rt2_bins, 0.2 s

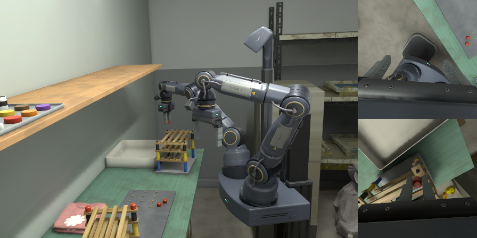R 352 -686 258, 0 0 -100, -71 -70 0, 18. L 297 241 410, 0 0 -100, 50 -87 0, 110. Base. Camera 556 1429 793, -13 -96 -24, -99 14 -4

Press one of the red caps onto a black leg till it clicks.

0 128 128 128 128 128 128 255 128 128 128 128 128 128 0 128 128 128
